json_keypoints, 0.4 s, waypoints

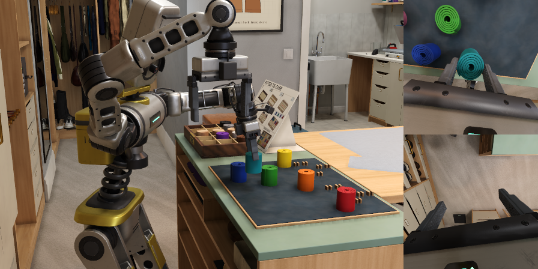R 378 -414 390, 0 0 -100, 81 59 0, 110. L 408 115 144, 16 5 -99, 33 -94 1, 51. Base. Camera 532 -1431 602, -18 95 -24, 98 19 -1
{"right": {"points": [377.8, -414.4, 509.6, 325.4, -452.2, 389.5, 430.6, -375.9, 389.8]}, "left": {"points": [388.0, 108.7, 262.5, 419.4, 81.3, 144.5, 395.9, 148.4, 144.1]}, "base": [0.0, 0.0, 0.000]}

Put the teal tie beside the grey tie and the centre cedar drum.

{"right": {"points": [378.7, -413.3, 510.5, 326.0, -451.5, 390.5, 431.2, -375.1, 390.4]}, "left": {"points": [354.1, 204.4, 265.8, 387.3, 183.0, 147.6, 357.3, 243.6, 147.5]}}
